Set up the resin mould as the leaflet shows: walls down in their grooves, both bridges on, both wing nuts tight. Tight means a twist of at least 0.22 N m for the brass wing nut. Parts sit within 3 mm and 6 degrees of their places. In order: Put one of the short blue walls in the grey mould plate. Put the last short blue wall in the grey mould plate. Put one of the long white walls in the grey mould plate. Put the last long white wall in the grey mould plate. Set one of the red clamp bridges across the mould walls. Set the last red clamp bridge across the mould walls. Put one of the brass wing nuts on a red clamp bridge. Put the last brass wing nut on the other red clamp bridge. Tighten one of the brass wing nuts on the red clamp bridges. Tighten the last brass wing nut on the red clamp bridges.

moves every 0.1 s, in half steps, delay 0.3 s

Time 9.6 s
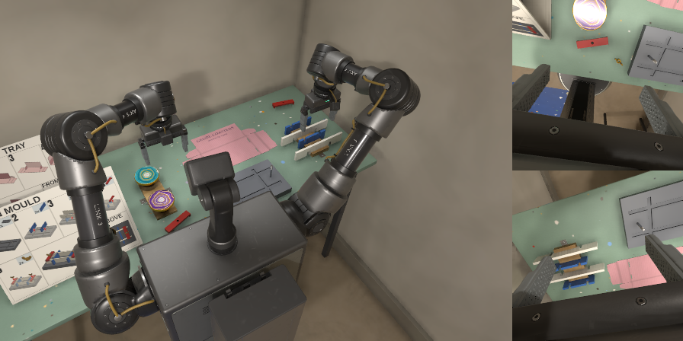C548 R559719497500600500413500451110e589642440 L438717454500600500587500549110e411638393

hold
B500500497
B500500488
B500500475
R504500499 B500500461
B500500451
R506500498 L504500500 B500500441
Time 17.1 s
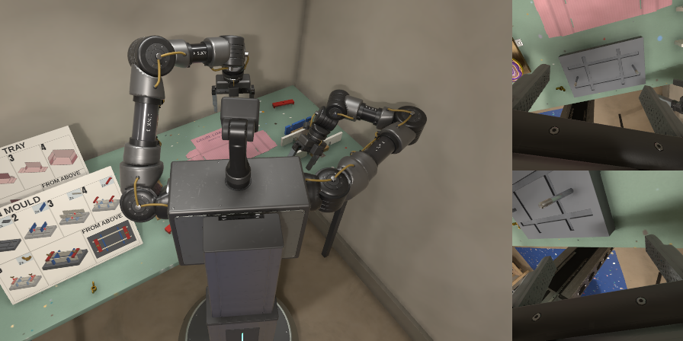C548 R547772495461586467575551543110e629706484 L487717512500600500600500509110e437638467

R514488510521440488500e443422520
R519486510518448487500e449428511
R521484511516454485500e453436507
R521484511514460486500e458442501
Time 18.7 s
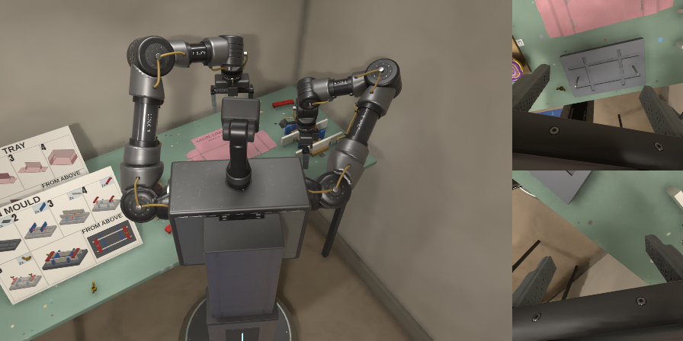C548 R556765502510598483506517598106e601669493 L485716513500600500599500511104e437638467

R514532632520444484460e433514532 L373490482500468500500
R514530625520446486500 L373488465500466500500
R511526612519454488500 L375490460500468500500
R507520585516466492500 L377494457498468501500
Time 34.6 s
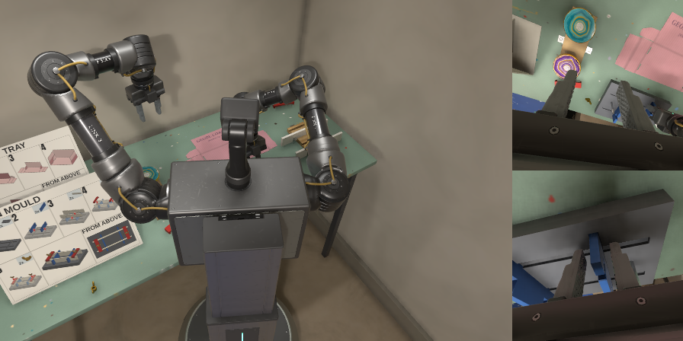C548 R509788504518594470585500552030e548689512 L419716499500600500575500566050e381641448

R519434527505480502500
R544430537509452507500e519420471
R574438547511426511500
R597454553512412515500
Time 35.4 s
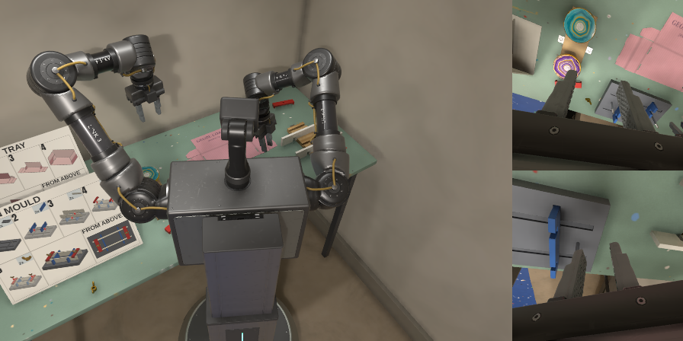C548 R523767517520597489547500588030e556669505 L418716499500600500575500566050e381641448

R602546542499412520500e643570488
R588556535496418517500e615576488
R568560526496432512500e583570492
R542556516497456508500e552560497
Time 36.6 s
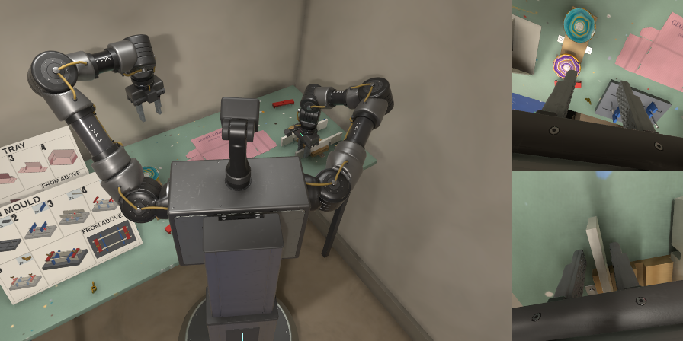C548 R559791532500600500446500584030e604692502 L419716499500600500575500566050e381641448

hold
R500498500500500500470
hold
hold
hold
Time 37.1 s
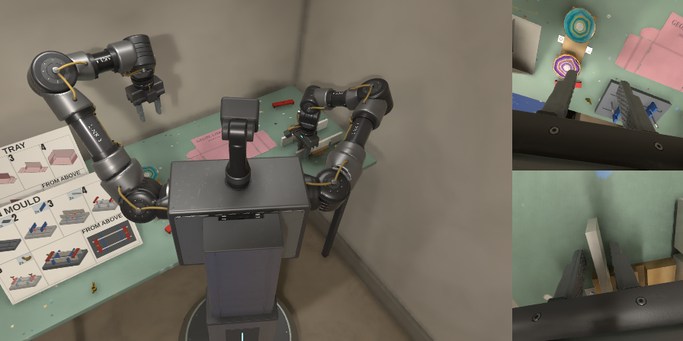C548 R559792532500600500446500584030e604693502 L419716499500600500575500566050e381641448

hold
hold
R502496499
R502474499
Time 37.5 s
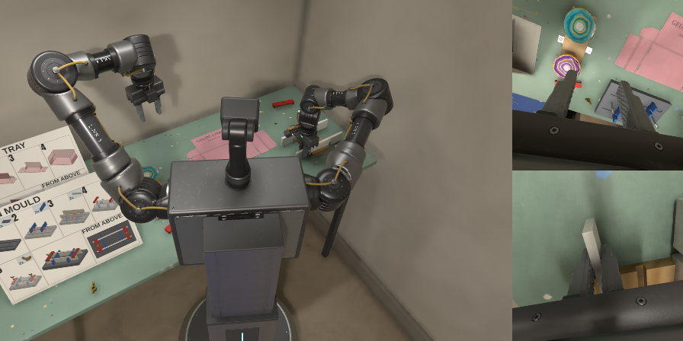C548 R559792532500600500446500584010e604693502 L419716499500600500575500566050e381641448

R497446497
R478426487
R455420472
R423426456
R402438445e440448510
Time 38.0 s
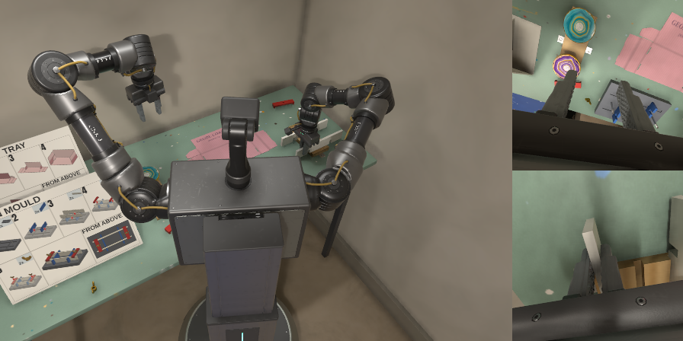C548 R559787532499600500446500584010e604690501 L419716500500600499575500566050e381641448

R390450437e425452516
R387456434e417458517
R386464430498502501500e406466517
R386470430
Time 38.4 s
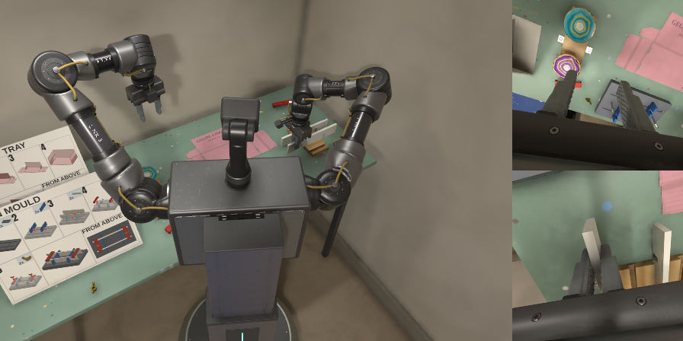C548 R546773525500600501447499585010e598680501 L419716499500600500575500566050e381641448

R383476429
R381480430
R382484427500500500500
R385488428
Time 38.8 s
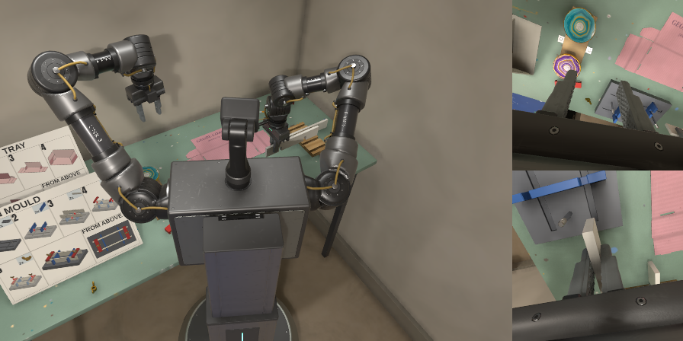C548 R523765511500600500447500585010e580673504 L419716499500600500575500566050e381641448

R385504428e370494492
R390524431
R404542438
R426550451
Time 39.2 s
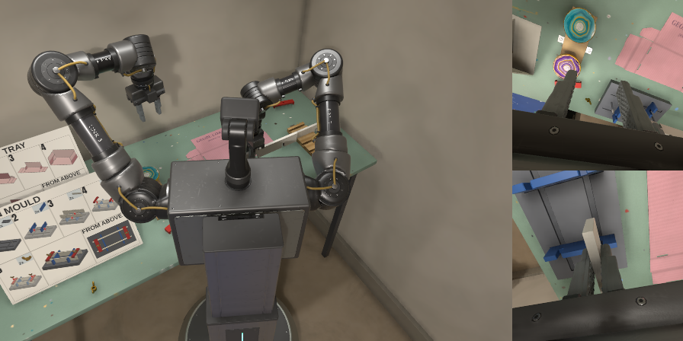C548 R500762497500600500448500585010e557669505 L419716499500600500575500566050e381641448

R454548470
R482540487
R497524499
hold
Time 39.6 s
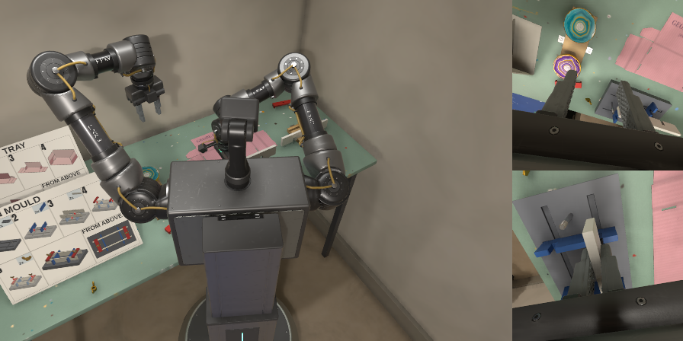C548 R481769484500600500447500585010e534674504 L418716499500600500575500566050e381641448

hold
hold
hold
R502502499
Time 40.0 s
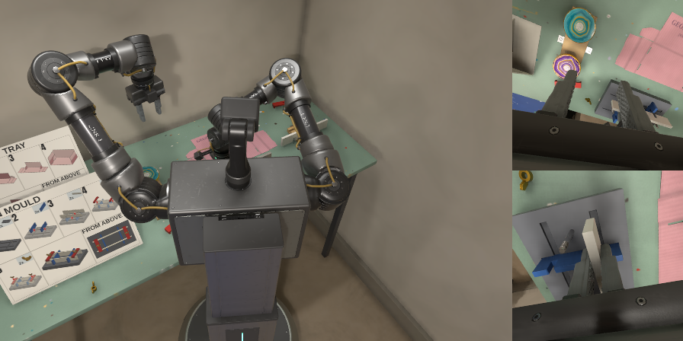C548 R478775483499600500448500585010e529678504 L419716499500600500575500566050e381641448

R503504501
R503508501
R501510502
R500510500
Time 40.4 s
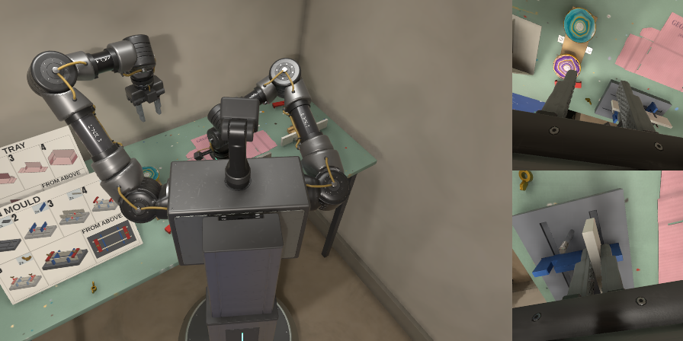C548 R478775483500600500447500585010e530678504 L418716499500600500575500566050e381641448

R500510500
R500510500
R500512500
R500512500
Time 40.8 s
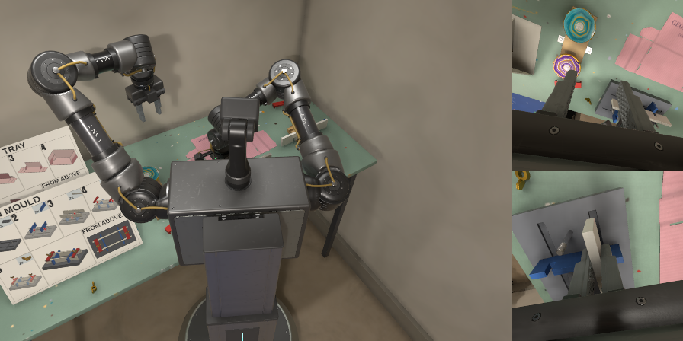C548 R478777483500600500447500585010e529680505 L419716499500600500575500566050e381641448

R502512499
R502510499
R500510500
R500510500
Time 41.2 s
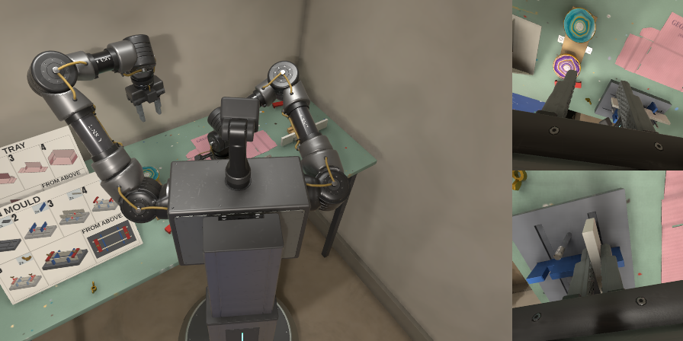C548 R478779483500600500447500585010e529681505 L419716499500600500575500566050e381641448

R500510500
R500510500
R500512500
R500514500500502500500
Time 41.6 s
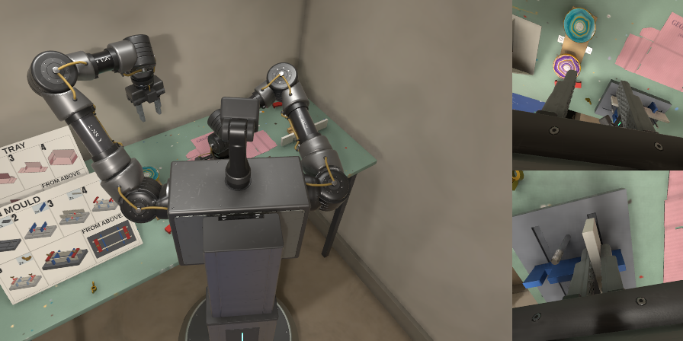C548 R478781483500600500447500585010e528683506 L419716499500600500575500566050e381641448

R500498500500500500500
R500494500499500503500
hold
hold
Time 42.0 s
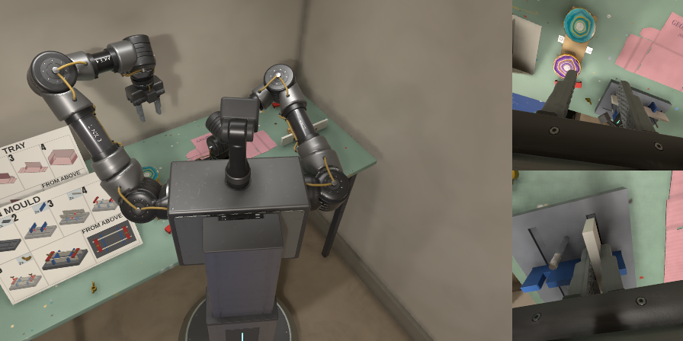C548 R478783483502600501448500585010e526684505 L418716499500600500575500566050e381641448

R500498500500500500500
hold
hold
R502494499
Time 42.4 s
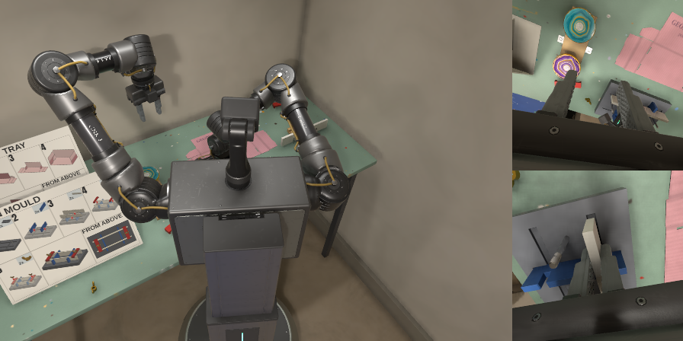C548 R479783483500600501448500585010e527684506 L419716499500600500575500566050e381641448

R501486497500500500500
R499486498
R500492500
hold
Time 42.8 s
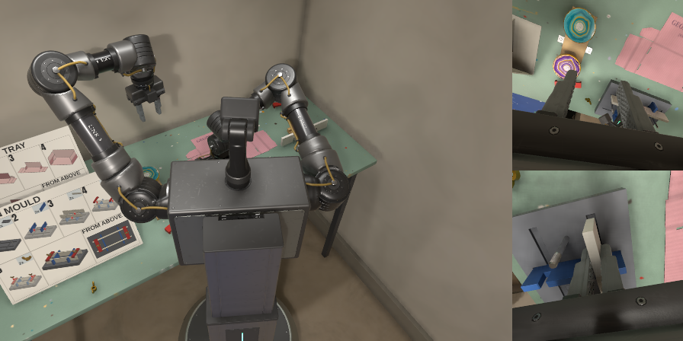C548 R478782483500600500448500585010e527684506 L419716499500600500575500566050e381641448

hold
hold
hold
R500502500
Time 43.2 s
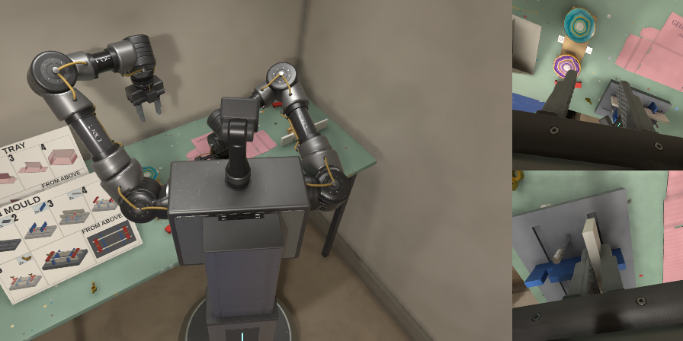C548 R478781483500600500448500585010e528683506 L419716499500600500575500566050e381641448

R500506500
R500510500
R502510499
R502510499
R502510499
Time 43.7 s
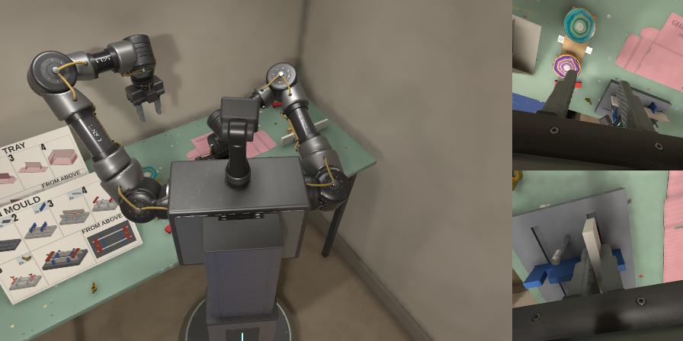C548 R478781483500600500448500585010e528683506 L419716499500600500575500566050e381641448

R500512500
R500512500
R500510500
R500510500
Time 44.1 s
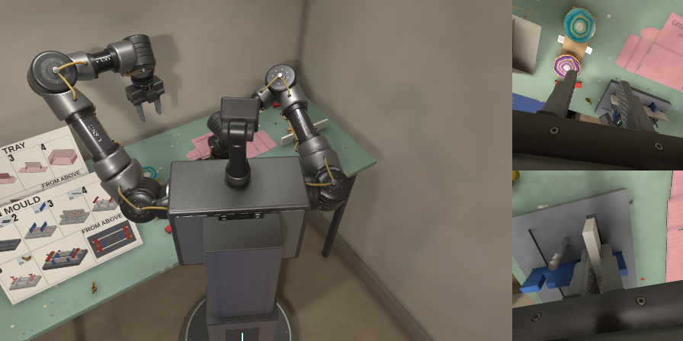C548 R479784483500600500448500585010e527685506 L419716499500600500575500566050e381641448

R500510500
R500512500
R500512500
R502510499500500500500
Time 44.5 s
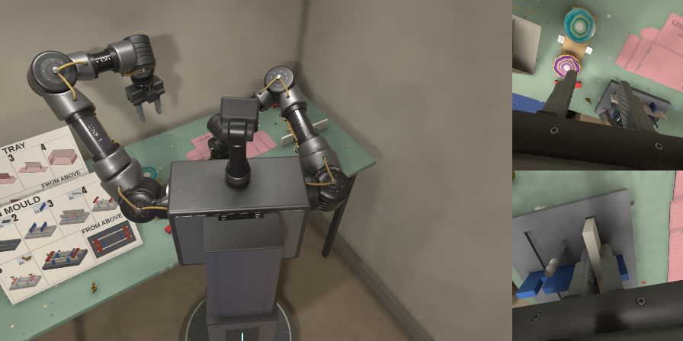C548 R478786483500600500448500585010e527687506 L419716499500600500575500566050e381641448

hold
R500498500
hold
hold
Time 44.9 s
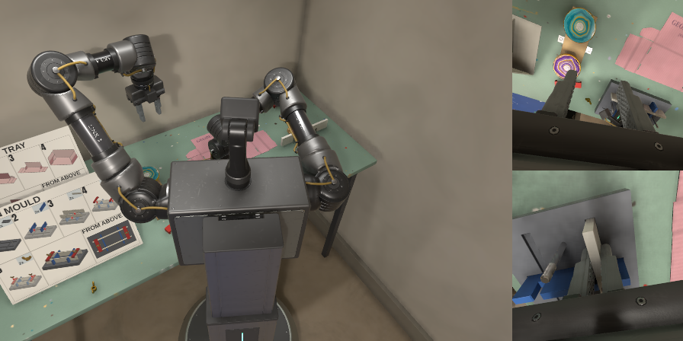C548 R478788483500600500448500585010e527688507 L419716499500600500575500566050e381641448

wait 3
R502500499500500500515
R502500499500500500511
hold
hold
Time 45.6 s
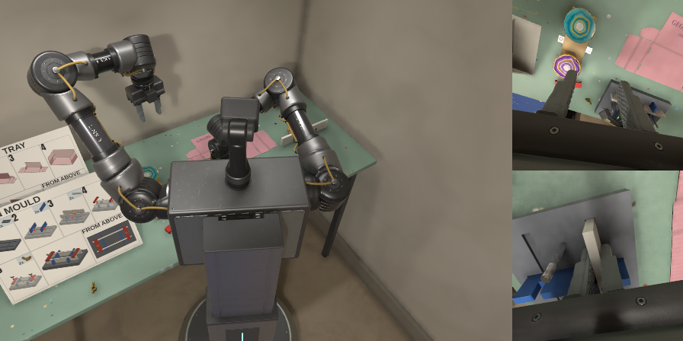C548 R478788483500600500448500585010e526688507 L419716499500600500575500566050e381641448

R500500500
hold
R500488500
R500462500
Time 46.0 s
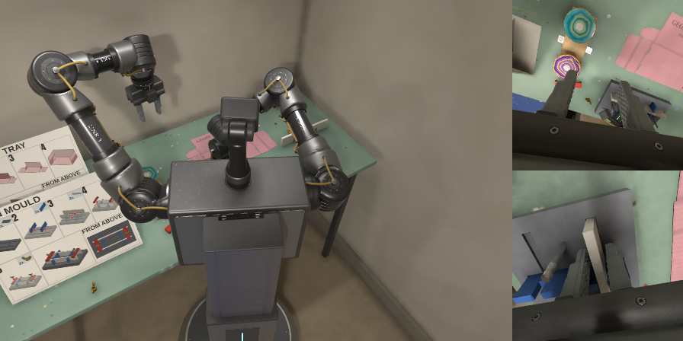C548 R479788483500600500448500585021e527688507 L419716499500600500575500566050e381641448

R501436502
R503416503
R516420515500500500509
R542446542
R568476572
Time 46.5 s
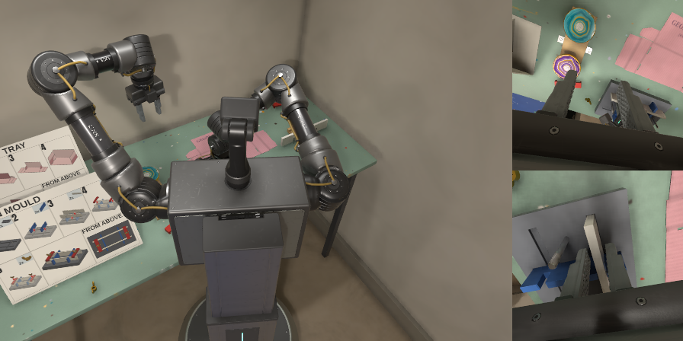C548 R479781483500600500448500585021e528683506 L419716499500600500575500566050e381641448

R586500591
R593512597
R595516598
R595516597e596510506
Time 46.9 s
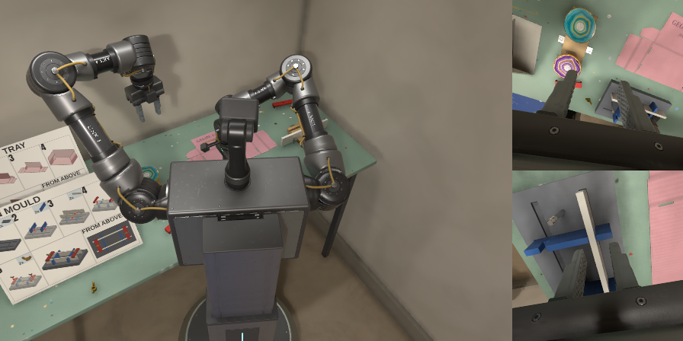C548 R486769491500600500448499585030e540675506 L418716499500600500575500566050e381641448

R594516595e586510501
R592516595e577512499
R593518597e570516497
R593518597
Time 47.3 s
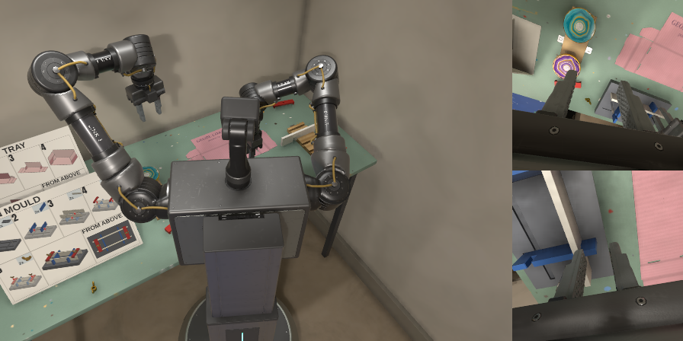C548 R504772510499600500448500585030e561678509 L419716499500600500575500566050e381641448

R593516597500498500500
R592514595
R589516592
R578522581
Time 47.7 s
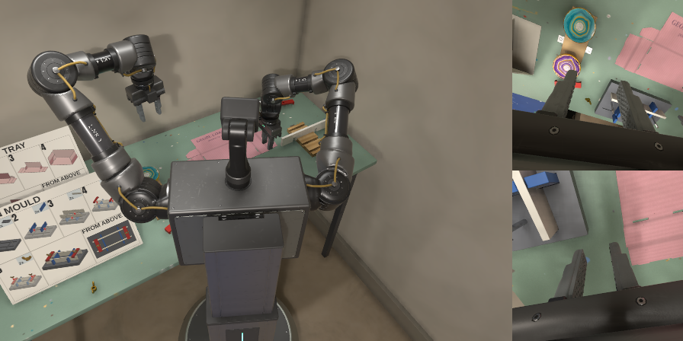C548 R523776530499600500448500585030e575681509 L419716499500600500575500566050e381641448

R558530561
R537540541
R519546521
R508548510
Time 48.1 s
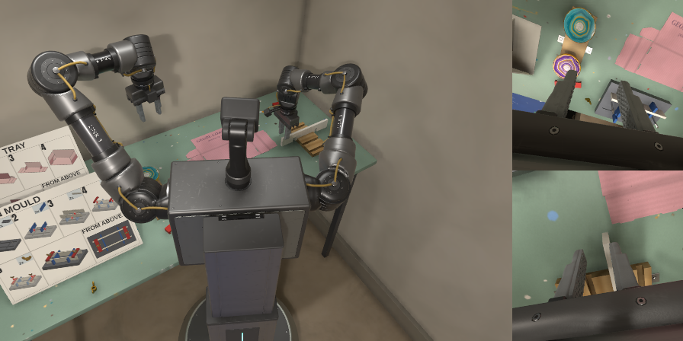C548 R540779548499600499447500585030e582685509 L419716499500600500575500566050e381641448

R501542504
R500532500
R499518498
hold
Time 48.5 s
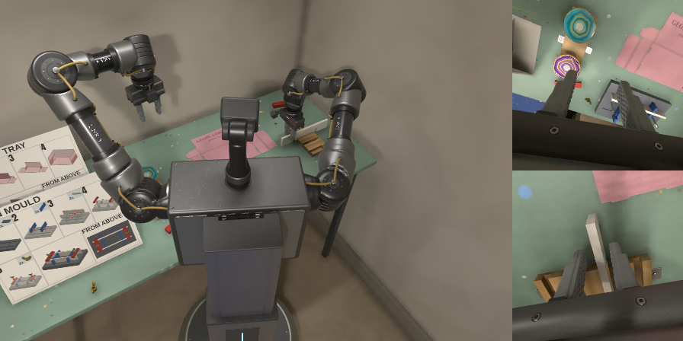C548 R546788554499600499447500585030e582691511 L419716499500600500575500566050e381641448

hold
R500498500
hold
hold
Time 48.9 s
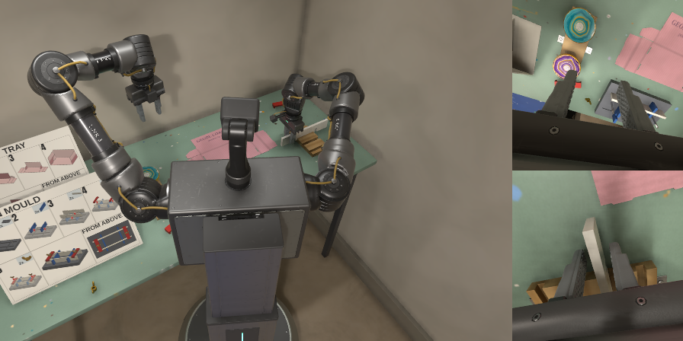C548 R546792554500600500447500585030e581694511 L419716499500600500575500566050e381641448

R500500500500500500470
hold
hold
hold
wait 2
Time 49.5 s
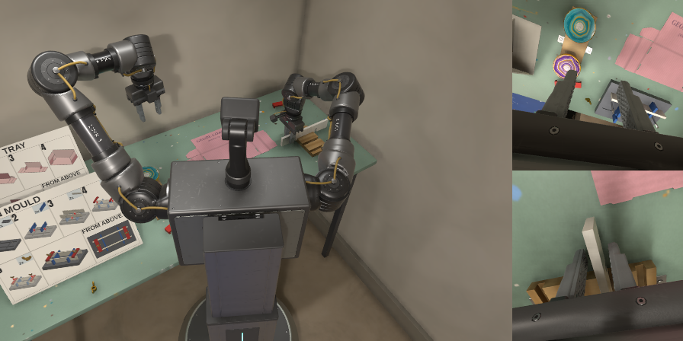C548 R546792554500600500447500585020e581694511 L419716499500600500575500566050e381641448

R500488500
R500464500
R495438491
R481424473
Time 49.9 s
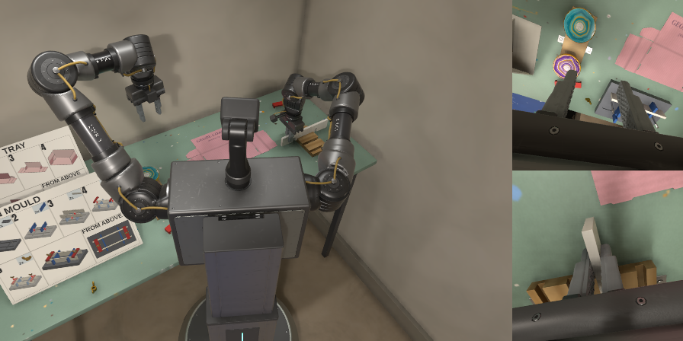C548 R546792554500600500447500585010e581694511 L419716499500600500575500566050e381641448

R463426448
R443438423
R431448404499500498500e492452486
R428456395e487458488
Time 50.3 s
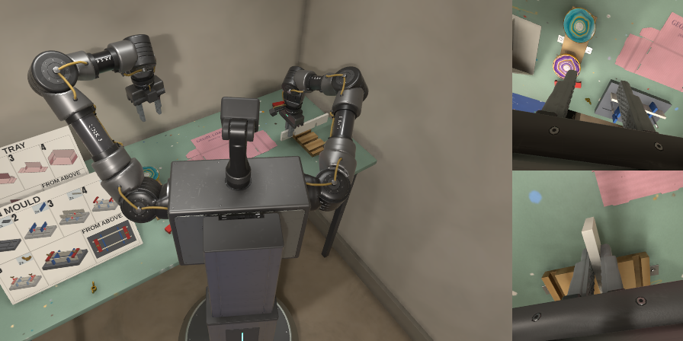C548 R544780551499600500447500585010e583688509 L419716499500600500575500566050e381641448

R426460391e477464491
R428468390e470470494
R427472387e460470496
R429478386e452472497
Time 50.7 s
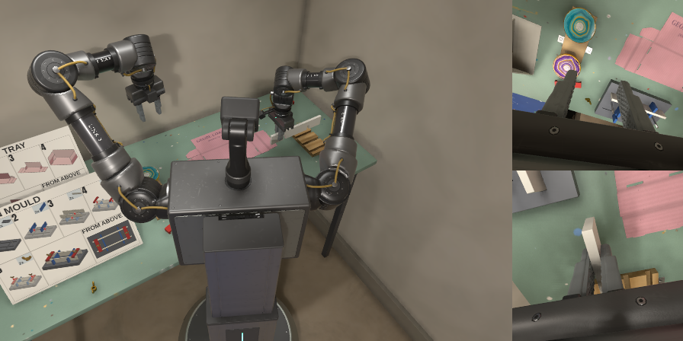C548 R531770532500600500447500585010e582678506 L419716499500600500575500566050e381641448

R430482383e442476499
R432486383e431476499
R432488383e419476497
R432488383e409474492
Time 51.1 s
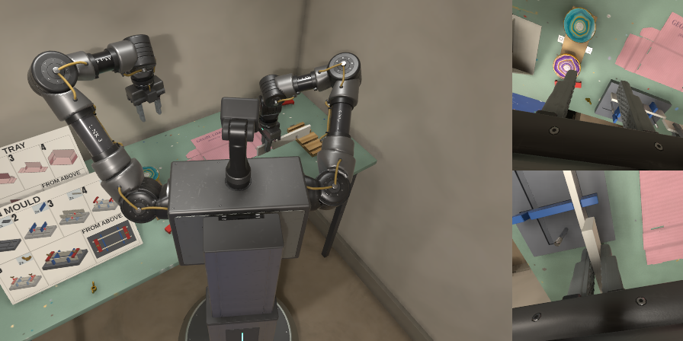C548 R517765510500600500448500585010e575672505 L419716499500600499575500566050e381641448

R430496385e397480488
R429512386e382494489
R433532397498500501500e378512489
R442546415
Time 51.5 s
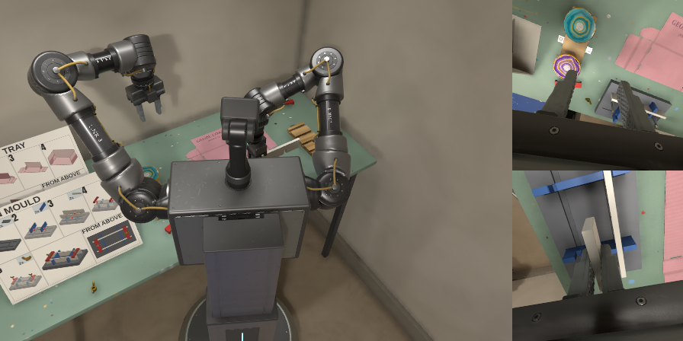C548 R503762487500600500447500585010e559667504 L419716499500600499575500566050e381641448

R457550444
R477548468
R492534490
R499518498
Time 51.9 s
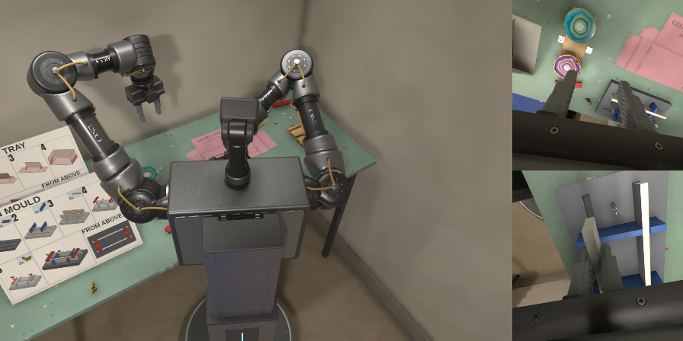C548 R491769469500600500448500585010e536668502 L418716499500600500575500566050e381641448

hold
hold
hold
R501500502
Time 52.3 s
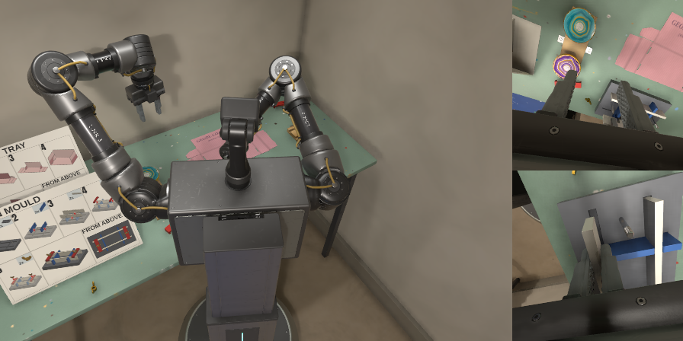C548 R489775466499600499448500585010e529674502 L419716499500600500575500566050e381641448

R503502503
R503506503502502499500
R503508501
R500510500
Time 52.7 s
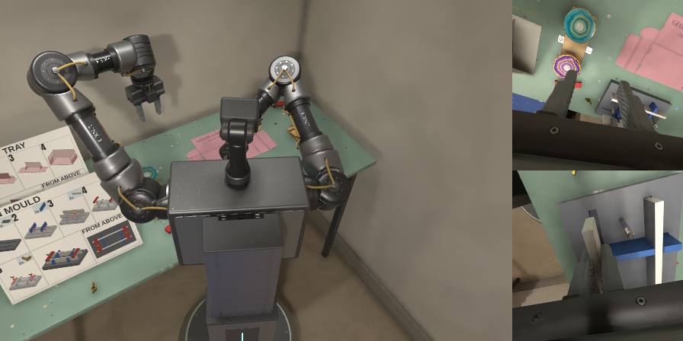C548 R489775466499600499447500585010e529675502 L418716499500600500575500566050e381641448

R499510498
R500510500
R500510500
R500510500
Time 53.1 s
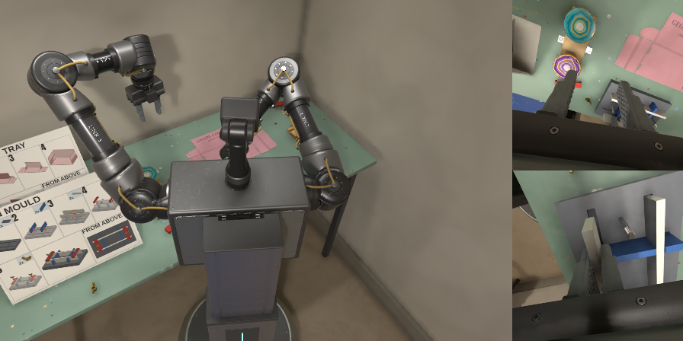C548 R489777466500600500448500586010e528676503 L419716499500600500575500566050e381641448

R500512500
R502512499
R502512499
R500510500
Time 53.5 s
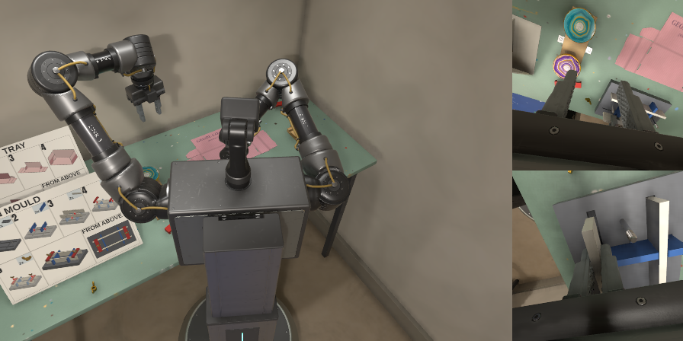C548 R489779466499600500448500586010e527678503 L419716499500600500575500566050e381641448

R500510500
R500510500
R502512499
R500510500
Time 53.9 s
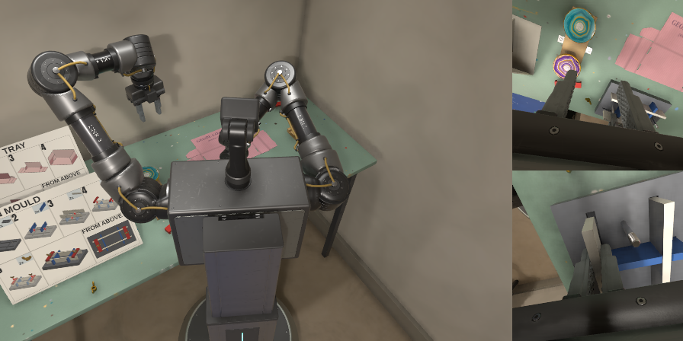C548 R489782466499600500448500586010e526680504 L419716499500600500575500566050e381641448

R500510500
R500510500
R502512499
R500512500
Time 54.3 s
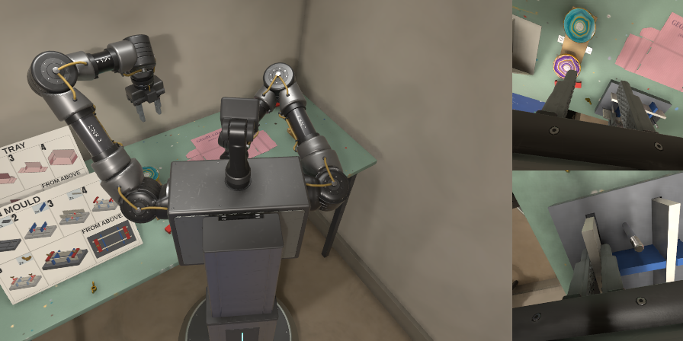C548 R489784466500600500448500586010e525682504 L419716499500600500575500566050e381641448

R500510500
R500510500
R500510500
R500510500
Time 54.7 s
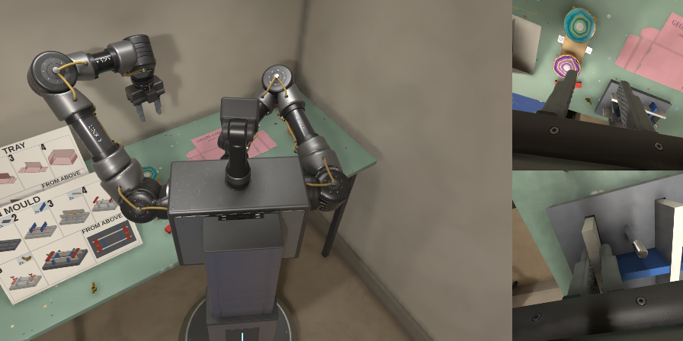C548 R489786466500600500448500586010e524685505 L419716499500600500575500566050e381641448

hold
R500500500
hold
hold
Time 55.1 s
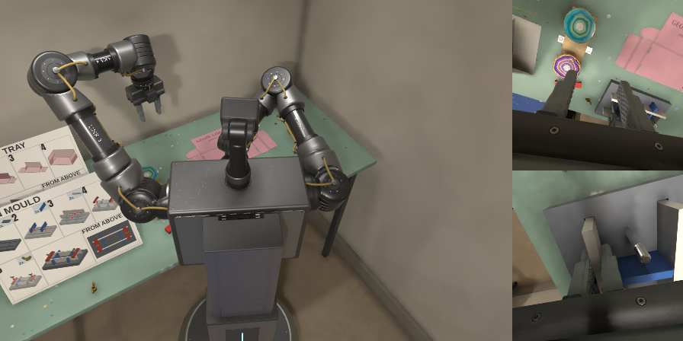C548 R489788466499600500448500586010e524686505 L419716499500600500575500566050e381641448

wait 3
R500500500500500500514
R502500499500500500511
hold
hold
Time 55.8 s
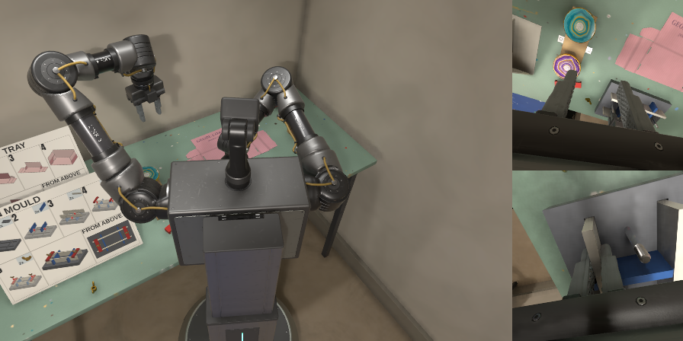C548 R489788466499600500448500586010e524686505 L419716499500600500575500566050e381641448

R500492500
R500472500
R500450500
R500430500
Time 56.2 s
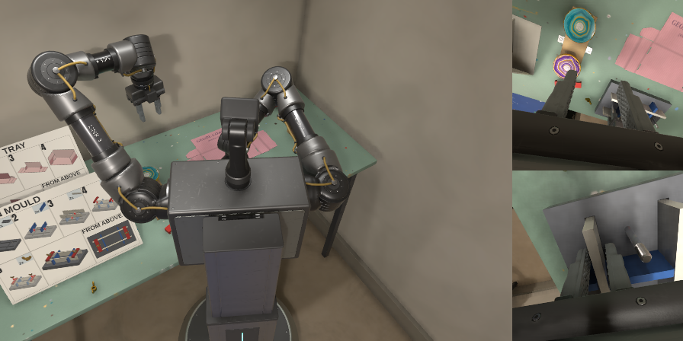C548 R489788466499600500448500586021e524686505 L419716499500600500575500566050e381641448

R503422503500502500522
R511422513500510500500
R523432527499520498500
R539450545499534498500
